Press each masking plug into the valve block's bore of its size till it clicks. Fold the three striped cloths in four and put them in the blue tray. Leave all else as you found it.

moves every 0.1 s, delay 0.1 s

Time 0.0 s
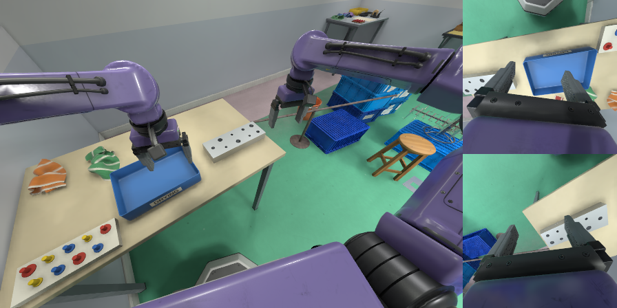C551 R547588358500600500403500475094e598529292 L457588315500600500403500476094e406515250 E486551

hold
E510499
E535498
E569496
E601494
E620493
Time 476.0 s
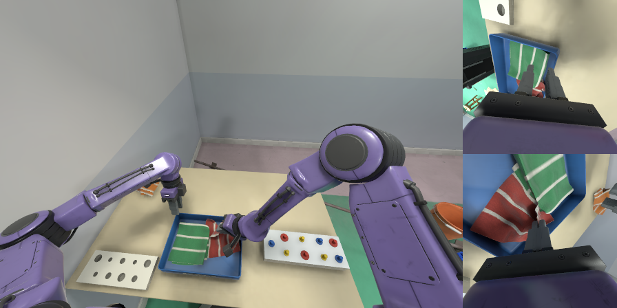C544 R488662309443579522426439529002e553542295 L444652324501594467509533594026e385597282 E503544

R512464489498487489500
R511464489498484487500
R510463490498484487500
R509464491497484487500
R507465493497484487500
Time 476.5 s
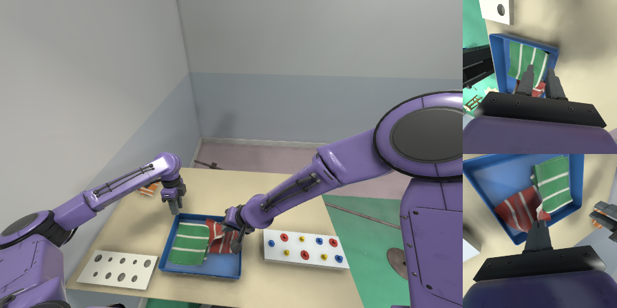C544 R493646304454588509413453514002e559526284 L444652324501594467509533594026e385597282 E503544

R505467496497483487500
R503468498498483488500
R503469499498483489500e509495492
R503470498498483489500e507496494
R503471499498483489500
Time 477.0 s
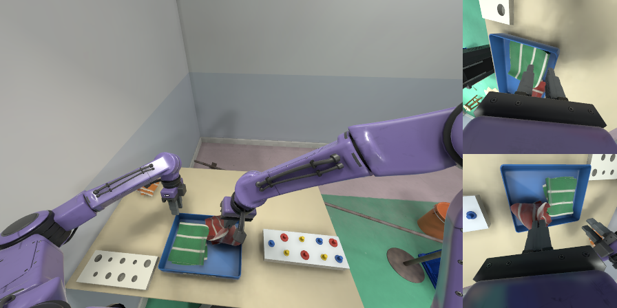C544 R496631302471596497405471492002e564519277 L444652324501594467509533594026e385597282 E503544

R503472499498482489500
R502474499498482489500
R502475499498482489500
R502475500498483489500
R502476501498483489500
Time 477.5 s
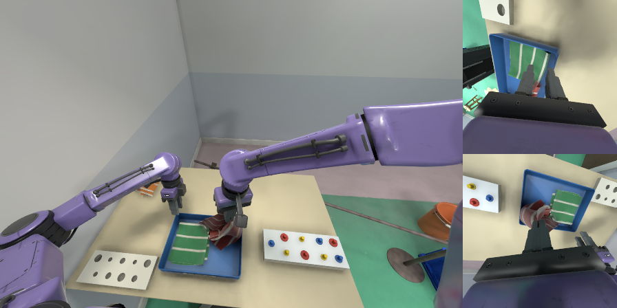C544 R497618301490599488407486466002e564517275 L444652324501594467509533594026e385597282 E503544

R502479501499485490500
R501483501499486492500
R501488500499490494500
R501491500499492495500
hold
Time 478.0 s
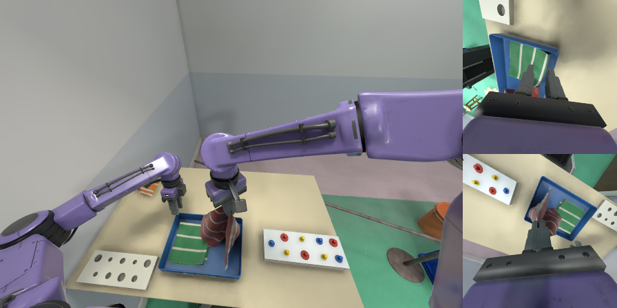C544 R498609302507599486416498446002e560516274 L444652324501594467509533594026e385597282 E503544

hold
hold
hold
hold
hold
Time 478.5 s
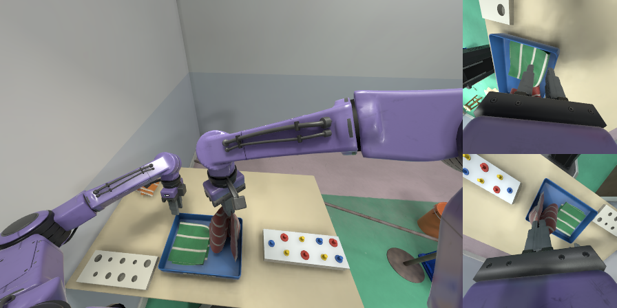C544 R498608302510598486418500443002e558516274 L444652324501594467509533594026e385597282 E503544

hold
hold
hold
hold
hold
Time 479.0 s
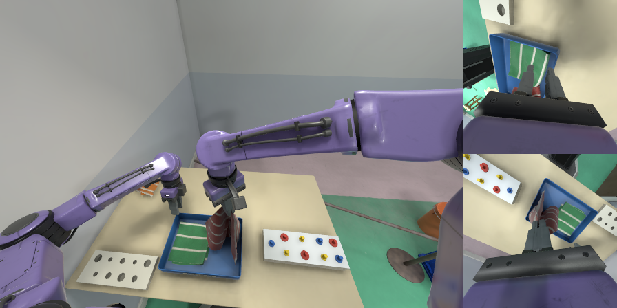C544 R498608302510598486418500443002e558516274 L444652324501594467509533594026e385597282 E503544

hold
hold
hold
hold
hold
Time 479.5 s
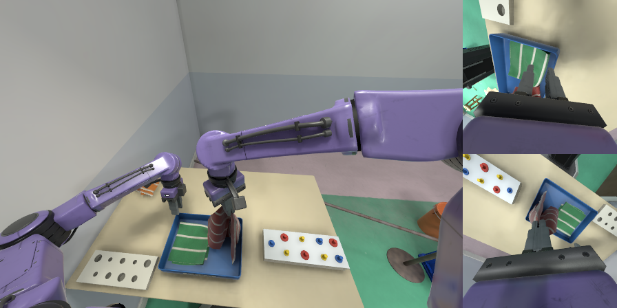C544 R498608302510598486418500443002e559516274 L444652324501594467509533594026e385597282 E503544

hold
hold
hold
hold
hold
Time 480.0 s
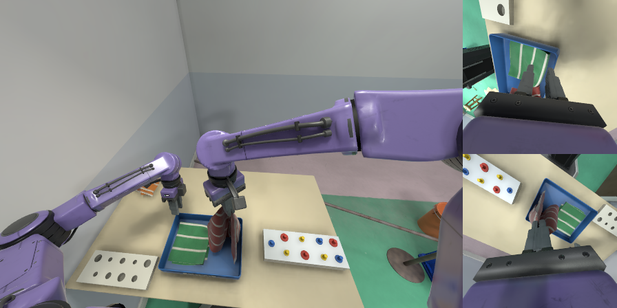C544 R498608302510598486418500443002e559516274 L444652324501594467509533594026e385597282 E503544

hold
hold
hold
hold
hold
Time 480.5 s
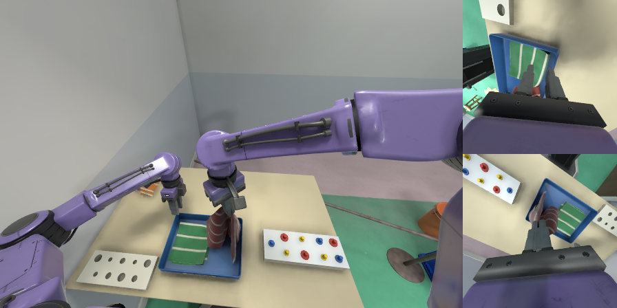C544 R498608302510598486418500443002e559516274 L444652324501594467509533594026e385597282 E503544

hold
hold
hold
hold
hold
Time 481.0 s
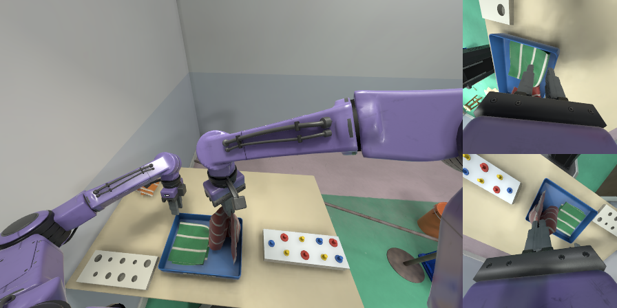C544 R498608302510598486418500443002e559516274 L444652324501594467509533594026e385597282 E503544

hold
hold
hold
hold
hold
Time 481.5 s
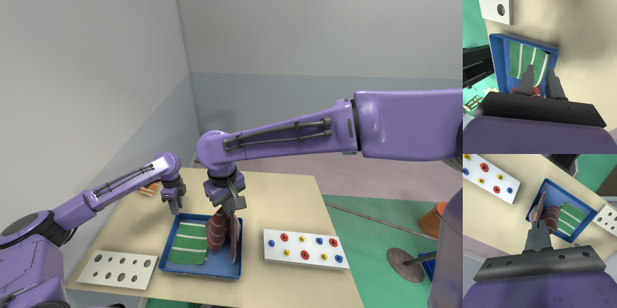C544 R498608302510598486418500443002e559516274 L444652324501594467509533594026e385597282 E503544

hold
hold
hold
hold
hold
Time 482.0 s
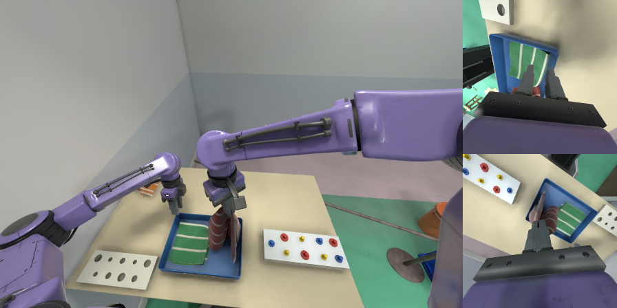C544 R498608302510598486418500443002e559516274 L444652324501594467509533594026e385597282 E503544

hold
hold
hold
R500495500 L502499501501499499500
R500489500499499499500 L504498501503498497500
R501480500498499498500 L507497502505497494500
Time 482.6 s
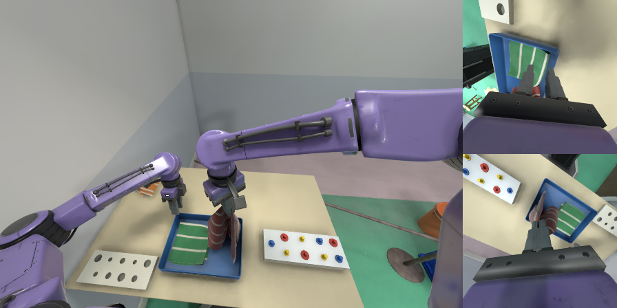C544 R498607302510598486418500443002e559516273 L444652324501595468508532594026e385597282 E503544

R501474500497499498500e502498498 L509496502506496492503
R501468501496499497500e502498497 L512494503507494491500
R502463502496498497500 L514493504509493489500
R502460504495498496500 L517493504509493488500
R503459505495498496500 L517493504510493488504
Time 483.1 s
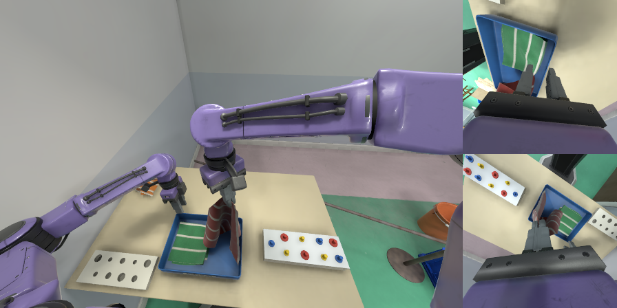C544 R498594303514597481419500441002e559515272 L449649325517596479504520598029e381597278 E503544

R503460505495498496500 L518492503510493488500
R506461507495498496500 L518492503510493488500
R511463510495497496500 L519492502510493488500
R517466512495497496500 L520492502509493488500
R523470514495497496500 L521492502508493487500e491492488
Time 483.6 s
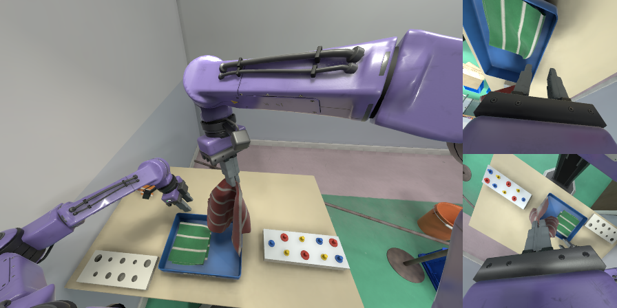C544 R501576306520594474421500439002e557514270 L458646327536593497495505600033e377597271 E503544

R527474516495497496500 L521492501506492486503e492490490
R531483519495497495500 L522492501505492486500
R533492522495497495500 L523492499505492486500
R534500523495498495500e506508513 L524491499504492485500
R534504524496498495500 L524491499504492485500
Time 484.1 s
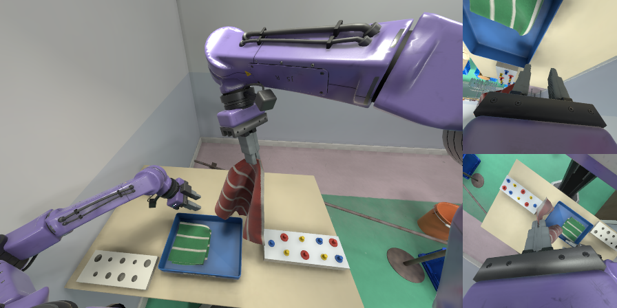C544 R514567314527590467424500436002e557514271 L468642327554583511484498599036e374594267 E503544

R533507523496498496500 L525491499504492485500
R533508523496498496500 L526491498504493485503
R532509523495498496500 L526491497504492485500
R532511523495498495500 L527491497504492486500
R531514523495498495500e492511511 L528492497504492486500
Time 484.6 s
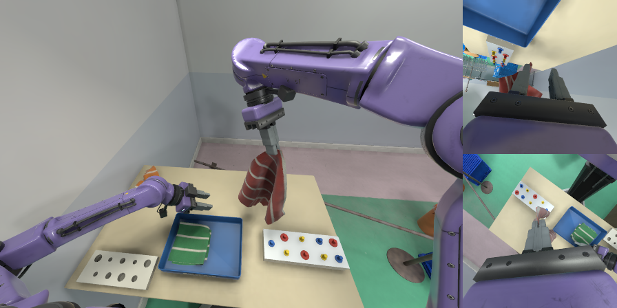C544 R529570325534586461425499434002e559519277 L479638326570568523471497596039e373595264 E503544

R529516522495498494500e487510510 L528491497504493486500
R526516519496498495500e485510509 L526492496503493486500e505516497
R521515516497498496500e488510509 L522492496503494488500
R516512512498499497500e493509508 L518494496503495491500
R511509509498499497500 L513495498502497494500
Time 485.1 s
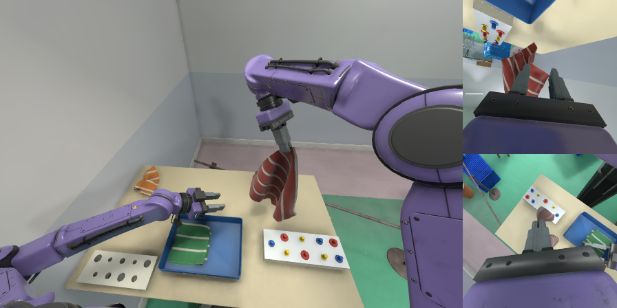C544 R541577334540580456427500432002e555524282 L491635325579551535460500592039e375601263 E503544

R507505505 L508497499501498496500
L503499500
hold
hold
hold
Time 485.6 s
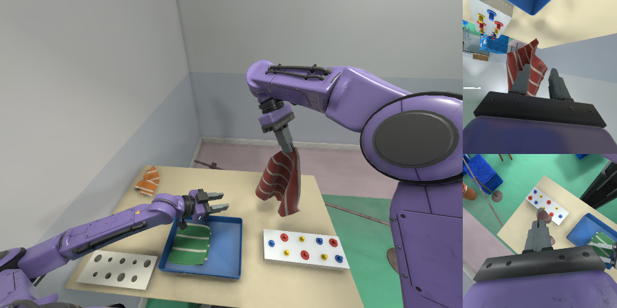C544 R544579336542579455427500432002e554526284 L493634324580547537458500591039e376604263 E503544

hold
hold
R500500500
hold
hold
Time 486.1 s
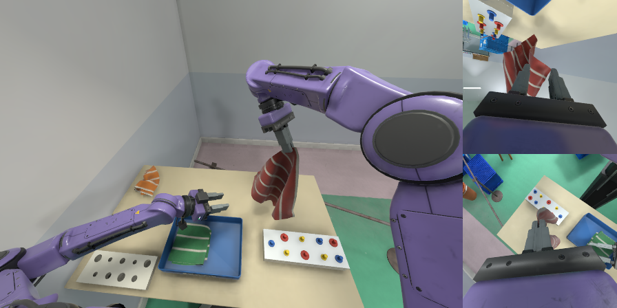C544 R544579336542579455427500432002e554526284 L493634324580547537458500591039e376604263 E503544

hold
hold
hold
hold
hold
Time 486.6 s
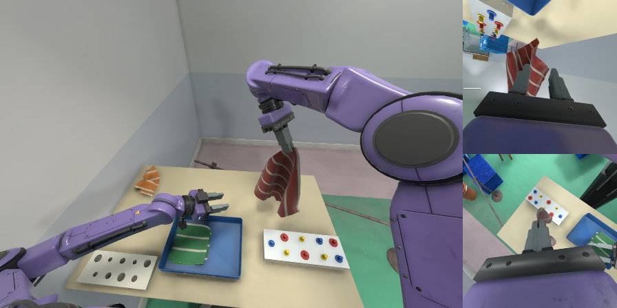C544 R544579336542579455427500432002e554526284 L493634325580547537458500591039e376604263 E503544

hold
hold
hold
hold
hold
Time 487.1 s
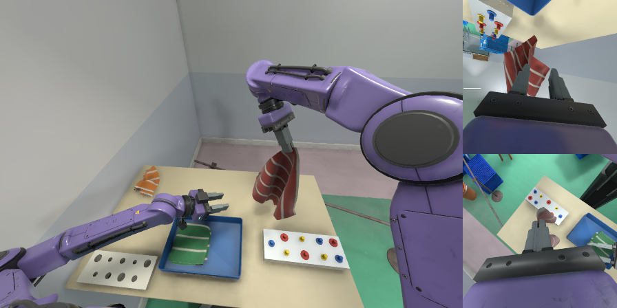C544 R544579336542579455427500432002e554526284 L493634325580547537458500591039e376604263 E503544

hold
hold
hold
hold
hold
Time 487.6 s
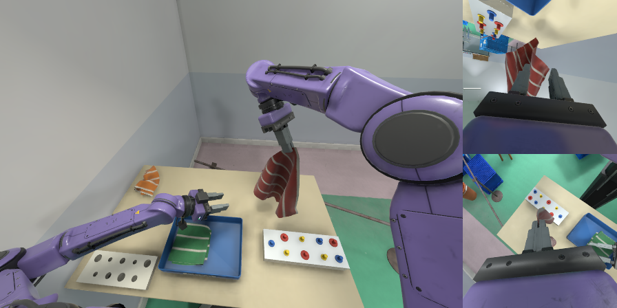C544 R544579336542579455427500432002e554526284 L493634325580547537458500591039e376604263 E503544

hold
hold
hold
hold
hold
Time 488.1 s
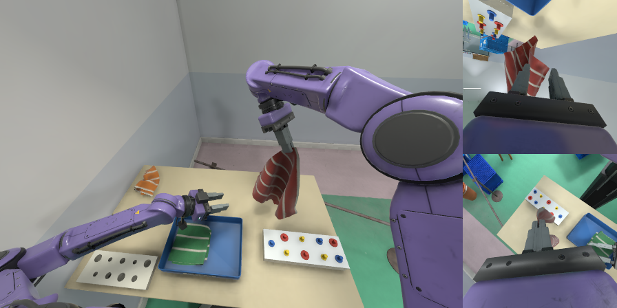C544 R544579336542579455427500432002e554526284 L493634325580547537458500591039e376604263 E503544

hold
hold
hold
hold
hold
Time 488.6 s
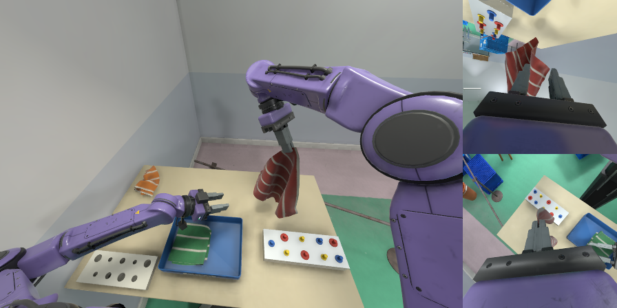C544 R544579336542579455427500432002e554526284 L493634325580547537458500591039e376604263 E503544

hold
hold
hold
hold
hold
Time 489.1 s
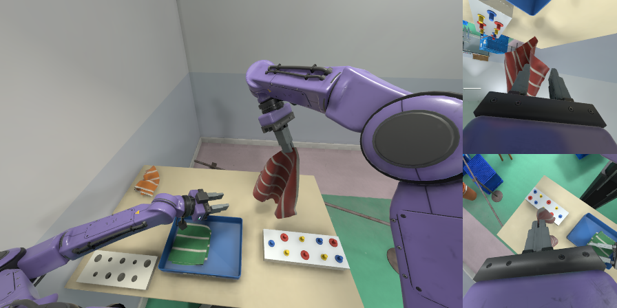C544 R544579336542579455427500432002e554526284 L493634325580547537458500591039e376604263 E503544

hold
hold
hold
hold
hold
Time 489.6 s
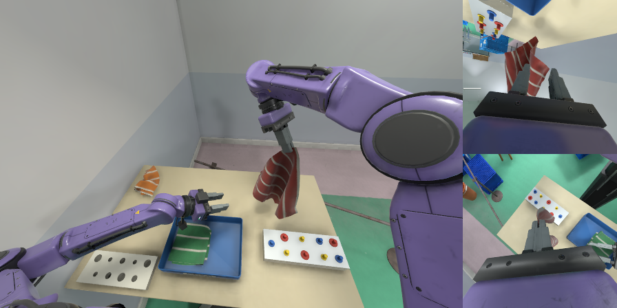C544 R544579336542579455427500432002e554526284 L493634325580547537458500591039e376604263 E503544

hold
hold
hold
hold
hold
hold
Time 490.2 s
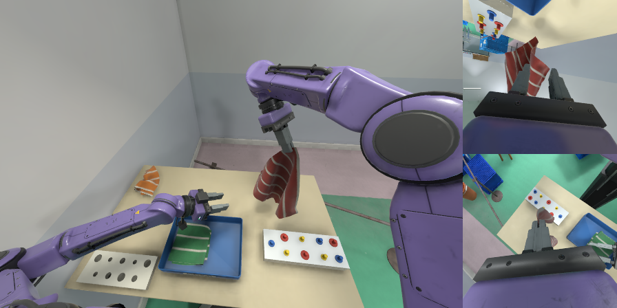C544 R544579336542579455427500432002e554526284 L493634325580547537458500591039e376604263 E503544

hold
hold
hold
R500500501500498500500
R500500501500496500500 L501500500500501500500
R500499502500492500500
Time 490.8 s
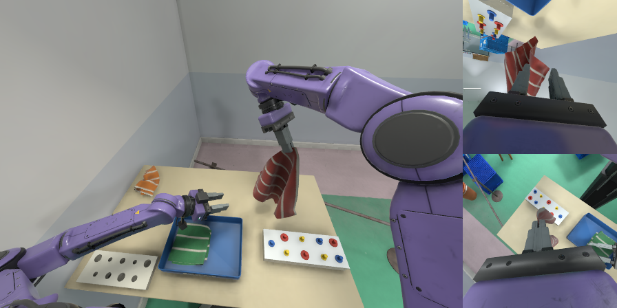C544 R544579336543579455427500431002e554526284 L493634325580547537458500591039e376604263 E503544

R500499502500489500500e499497497 L502500500
R500499503500486500500 L502499500500501499500
R500499504500484500500 L503499500501502499500
R500499505500483500500 L503499501501502499500
R500500505500483500500 L503499501501502499500
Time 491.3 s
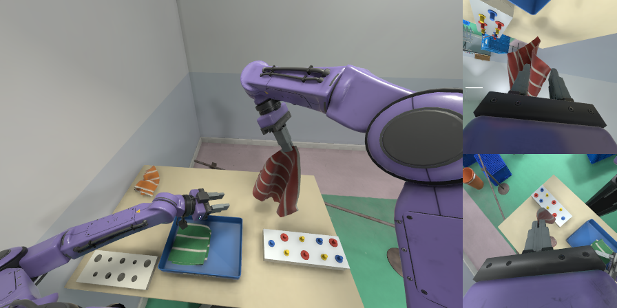C544 R544579337550579463440500420002e554525283 L494634325581546536459500591039e376604264 E503544

R501500505500483500500 L503498501500502499500
R500500505500483500500 L503498501500502499500
R500499505500483500500 L503499501500502499500
R499499505500483500500 L502499500500502499500
R499499505500483500500 L502499500500502499500
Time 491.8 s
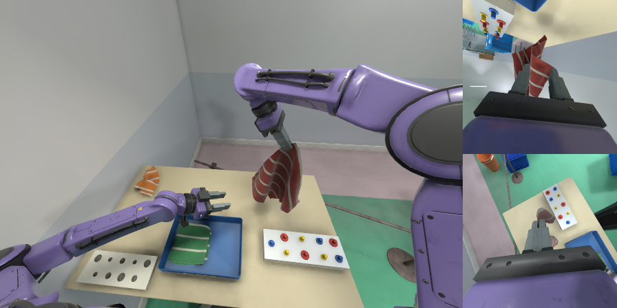C544 R543579339558579478464500407002e559524283 L495633325583545533462500593039e377604265 E503544

R499500505500483500500 L503499500500502499500
R499500505500482500500 L503499501501502499500
R500499505500482500500 L503499501
R500499505500482500500e519505503 L502499501501501499500
R499499505500483500500e519507504 L503499500500502499500
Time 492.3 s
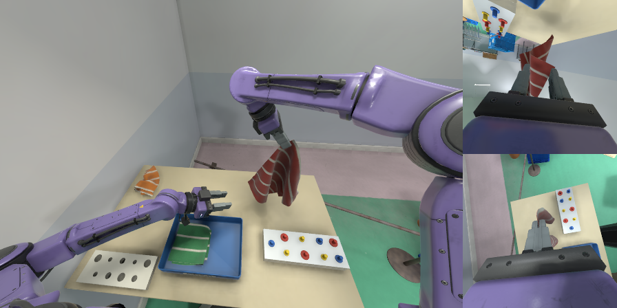C544 R543579342562579494491500400002e565525283 L496633325585543531465500594039e378604266 E503544

R498500505500483500500 L503499501500502498500
R499500506500483500500 L503499501
R499500506500483500500 L503499501500502499500
R499500505500483500500 L502499500500502499500
R498500505500483500500 L502499500501502499500
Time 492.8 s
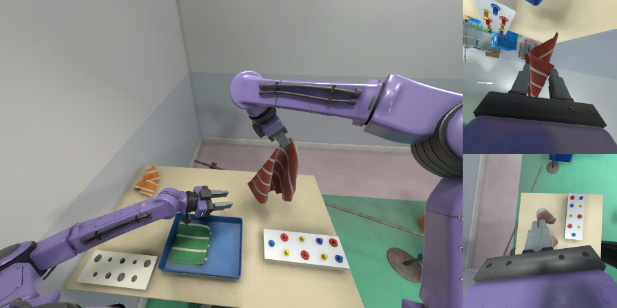C544 R543578344561579511518500402002e574528285 L498632326586541529468501595039e378605267 E503544

R498500505500483500500 L502499500501502499500
R498500506500483500500 L503499501
R498500506500483500500e519515505 L503499501500502499500
R498500506500483500500 L503499501500502499500
R498500505500482500500 L503499500500502499500
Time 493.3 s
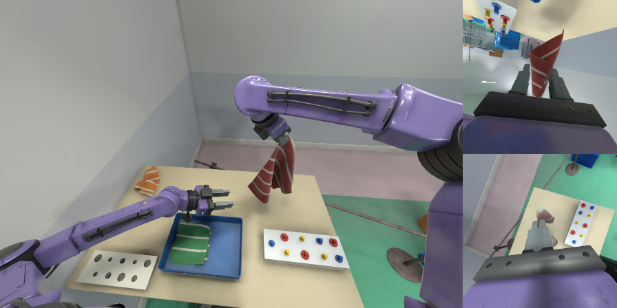C544 R542578347556579527543500410002e581533286 L499632326588540527471500596039e379605268 E503544

R498500505500482500500 L503499501
R498500505500483500500 L503499500500502499500
R498500505500483500500 L502499501501502499500
R497500505500483500500 L502499501501502499500
R497500505500482500500e516521504 L502499501500502499500
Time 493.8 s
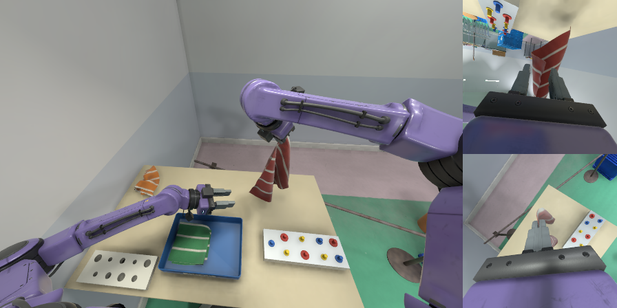C544 R541578349546579541566500425002e589540288 L500631326589539524474501596039e380606269 E503544

R497500505500483500500e515522504 L503499500500502499500
R498500505500483500500 L503499500
R497500505500483500500 L503499500501501499500
R497500505500482500500 L503499501500502499500
R497500504500482500500 L503499501500502498500
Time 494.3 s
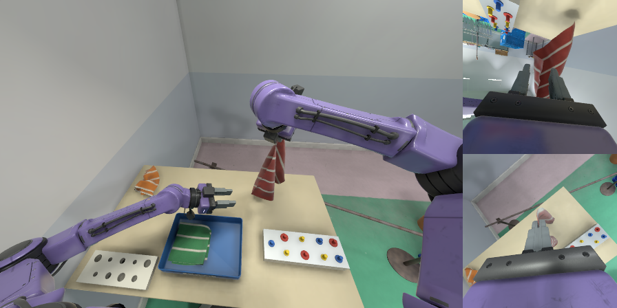C544 R539578352534579551584500445002e596549289 L501631327590537522476500597039e381607269 E503544

R497500504500483500500 L503499501500502499500
R497500504500483500500e511520500 L502499500501502499500
R496500504500483500500 L502499500501502499500
R496500504500483500500 L502499500
R497500504500484500500 L503499501500501499500
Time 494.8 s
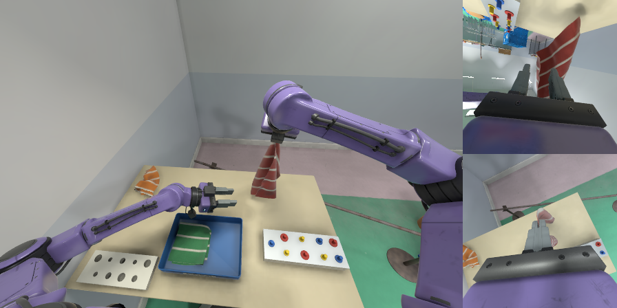C544 R538579354519579558595500470002e601557289 L502631327592535519479500598039e382608270 E503544

R498500503500486501500 L502499501500501499500
R498500502500489501500
R499500501501493500500 L501500500500501500500
R499500501501496500500 L501500500500501500500
hold
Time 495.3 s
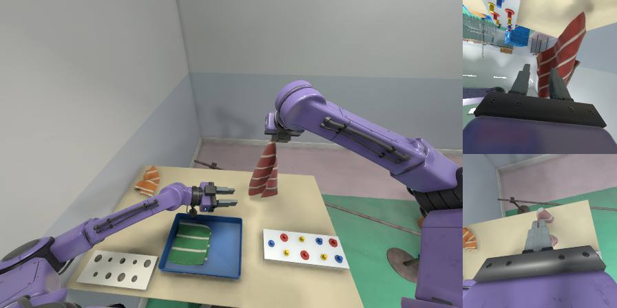C544 R537579355506579561599500490002e605563287 L503631327592534518481500598039e383609270 E503544

hold
hold
hold
hold
hold
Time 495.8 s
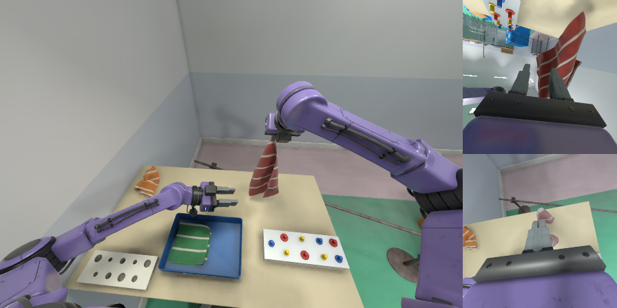C544 R537579355505579562600500491002e605563287 L503631327592534517481500598039e383609271 E503544

hold
hold
hold
hold
hold
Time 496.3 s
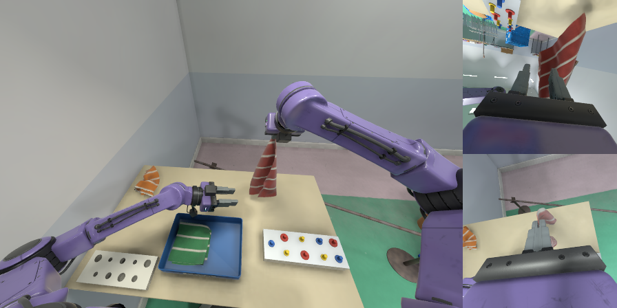C544 R537579355505579562600500491002e605563287 L503631327592534517481500598039e383609271 E503544

hold
hold
hold
hold
hold
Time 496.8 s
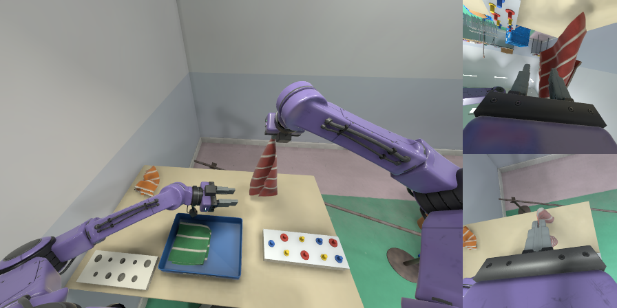C544 R537579355505579562600500491002e605563287 L503631327592534517481500598039e383609271 E503544

hold
hold
hold
hold
hold
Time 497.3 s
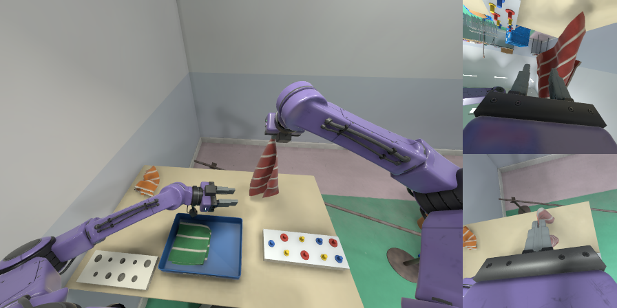C544 R537579355505579562600500491002e605563287 L503631327592534517481500598039e383609271 E503544

hold
hold
hold
hold
hold
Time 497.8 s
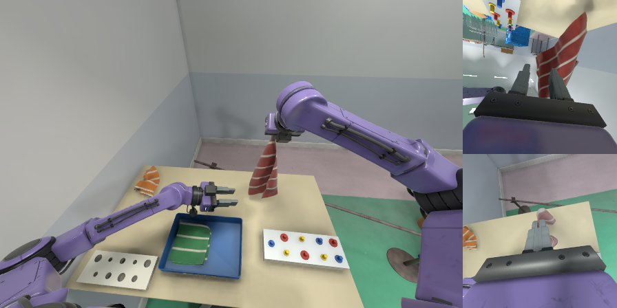C544 R537579355505579562600500491002e605563287 L503631327592534517481500598039e383609271 E503544

hold
hold
hold
hold
hold
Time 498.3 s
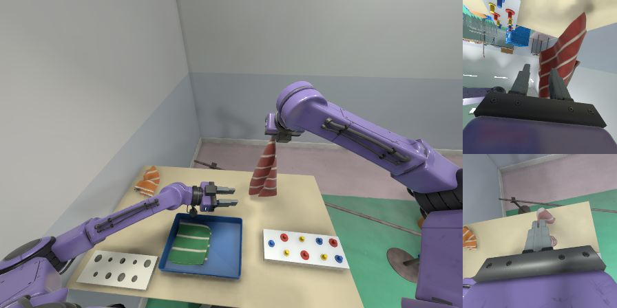C544 R537579355505579562600500491002e605563287 L503631327592534517481500598039e383609271 E503544

hold
hold
hold
hold
hold
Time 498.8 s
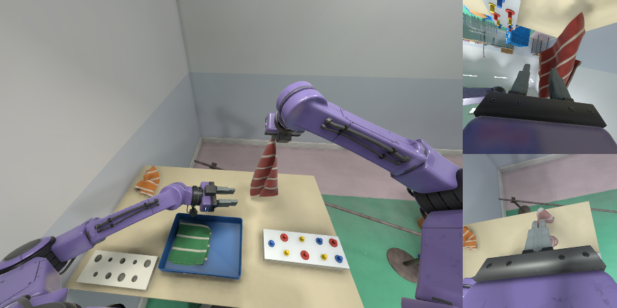C544 R537579355505579562600500491002e605563287 L503631327592534517481500598039e383609271 E503544

hold
hold
hold
hold
hold
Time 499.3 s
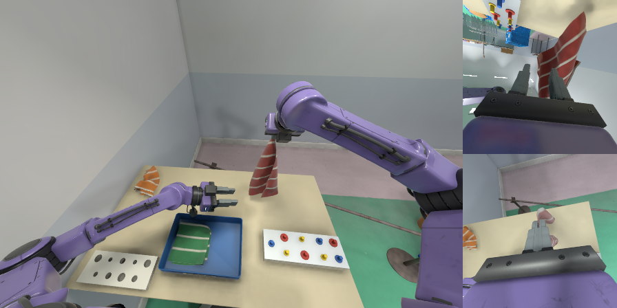C544 R537579355505579562600500491002e605563287 L503631327592534517481500598039e383609271 E503544

hold
hold
hold
hold
hold
hold
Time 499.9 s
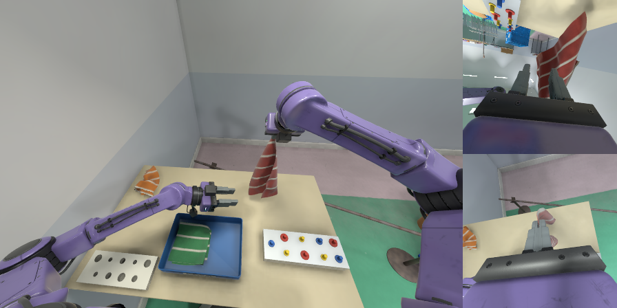C544 R537579355505579562600500491002e605563287 L503631327592534517481500598039e383609271 E503544

hold
hold
hold
hold
hold
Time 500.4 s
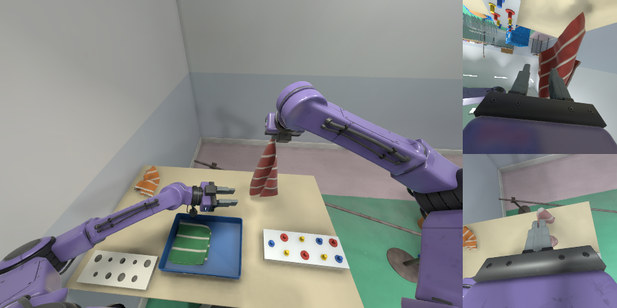C544 R537579355505579562600500491002e605563287 L503631327592534517481500598039e383609271 E503544

hold
hold
hold
hold
hold
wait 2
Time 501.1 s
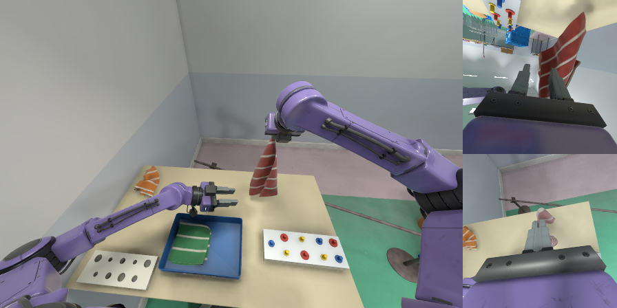C544 R537579355505579562600500491002e605563287 L503631327592534517481500598039e383609271 E503544

hold
hold
hold
hold
hold
